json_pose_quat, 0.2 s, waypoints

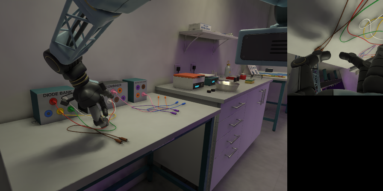R 591 306 79, -4 -51 -86, 73 -60 32, 23, tips 0 -24 158, 30 125 157, 0 22 160, -30 125 157. Camera 68 702 330, 62 -74 -24, -76 -65 2
{"arm": {"position": [0.591, 0.306, 0.079], "rotation": [0.235, 0.885, 0.381, -0.125], "gripper": 0.023, "thumb": [0.000, -0.024, 0.158], "index": [0.030, 0.125, 0.157], "middle": [0.000, 0.022, 0.160], "ring": [-0.030, 0.125, 0.157]}}

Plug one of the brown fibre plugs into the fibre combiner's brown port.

{"arm": {"position": [0.572, 0.300, 0.067], "rotation": [0.156, 0.939, 0.248, -0.178], "index": [0.030, 0.125, 0.158]}}
